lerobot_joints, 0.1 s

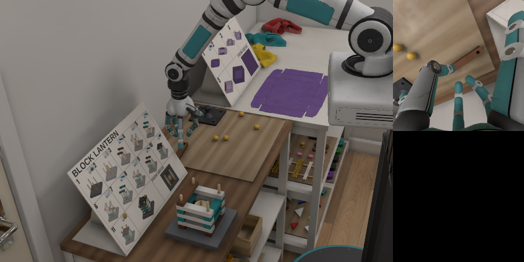R joints 9 65 79 1 36 -3, 661 -93 90, 0 1 -100, 99 -11 0, 30, tips 0 -23 147, 112 -37 129, 13 18 146, -13 19 146, -113 -36 129. Torso joints 865. Base. Camera 230 1394 1074, 21 -82 -54, -98 -22 -5
{"j1.pos": 9.0, "j2.pos": 64.9, "j3.pos": 79.0, "j4.pos": 0.6, "j5.pos": 35.9, "j6.pos": -3.2, "grip.pos": 19, "thumb_x.pos": 0.0, "thumb_y.pos": -22.7, "thumb_z.pos": 146.7, "index_x.pos": 112.4, "index_y.pos": -36.5, "index_z.pos": 129.4, "middle_x.pos": 13.4, "middle_y.pos": 18.3, "middle_z.pos": 146.4, "ring_x.pos": -13.2, "ring_y.pos": 18.8, "ring_z.pos": 146.2, "little_x.pos": -112.8, "little_y.pos": -36.5, "little_z.pos": 129.1, "t1.pos": 865.2, "forward.pos": 0.0, "left.pos": 0.0, "turn_left.pos": 0.0}

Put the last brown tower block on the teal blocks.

{"j1.pos": 10.3, "j2.pos": 68.4, "j3.pos": 75.6, "j4.pos": 0.3, "j5.pos": 35.6, "j6.pos": -4.2, "grip.pos": 19, "thumb_x.pos": 0.0, "thumb_y.pos": -22.8, "thumb_z.pos": 146.7, "index_x.pos": 112.2, "index_y.pos": -36.0, "index_z.pos": 129.8, "middle_x.pos": 13.2, "middle_y.pos": 18.0, "middle_z.pos": 146.4, "ring_x.pos": -13.3, "ring_y.pos": 18.5, "ring_z.pos": 146.2, "little_x.pos": -112.9, "little_y.pos": -36.7, "little_z.pos": 129.0, "t1.pos": 865.3, "forward.pos": -0.1, "left.pos": 0.0, "turn_left.pos": 0.0}
